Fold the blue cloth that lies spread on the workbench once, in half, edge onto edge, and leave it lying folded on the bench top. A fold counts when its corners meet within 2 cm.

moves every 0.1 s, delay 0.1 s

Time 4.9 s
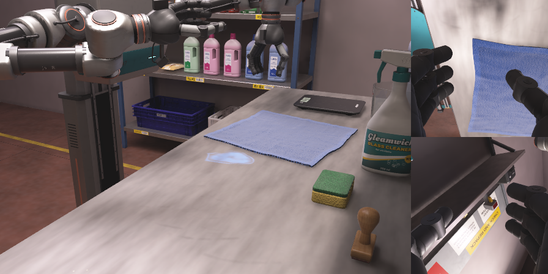C520 R502512479591491541458477588059t500460645i523537646m500537646r477537646e364529451 L549557569500600500579500439058t500539645i523463646m500463646r477463646e550499652

R500498555493475493500e534524493 Le499496500
R497502560493473497500e538518493
R494509560491472502500e540511493
R492517556488472507500e541503493
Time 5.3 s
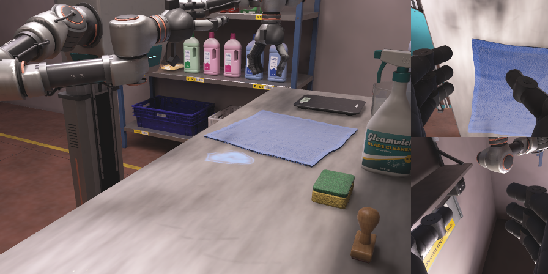C520 R501513504569490572428490568059t500460645i523537646m500537646r477537646e378539448 L549557569500600500579500439058t500539645i523463646m500463646r477463646e550498652

R492524550485474510500e542498494
R492531544481477513500e543492495
R493536536478480515500e542487496
R495538525475484516500e542483498
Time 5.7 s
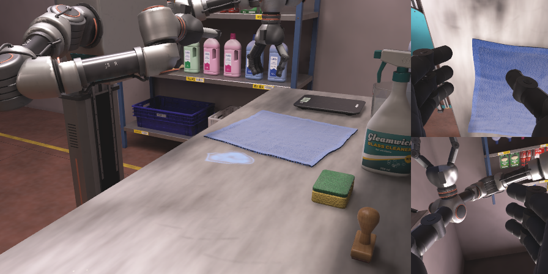C520 R496525526538519591409490540059t500460645i523537646m500537646r477537646e396539446 L549557569500600500579500439058t500539645i523463646m500463646r477463646e550498652

R496540515473488516500e540480500
R498539505472492516500e536476501
R500536496471496515500e532473502
R501532489470499514500e531472504
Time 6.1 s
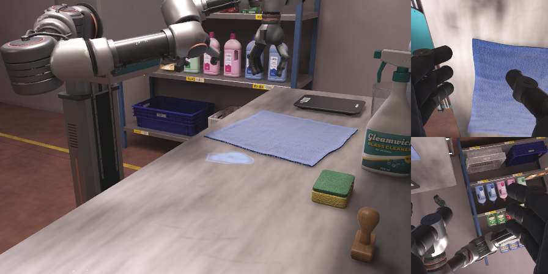C520 R494543531515559579407483531059t500460645i523537646m500537646r477537646e413531446 L549557569500600500579500439058t500539645i523463646m500463646r477463646e550498652

R503527483471502512500e527471504
R504521478472504511500e523471505
R505516475473505509500e522472507
R506511474475506507500e517473506
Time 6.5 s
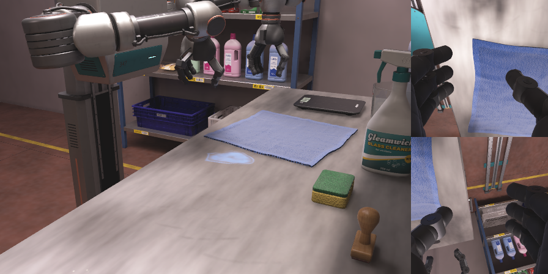C520 R496555522505588547411482542059t500460645i523537646m500537646r477537646e424520448 L549557569500600500579500439058t500539645i523463646m500463646r477463646e550498652

R505506474478507505500
R504503475480507504500
R504501478483506503500
R504499481486505502500
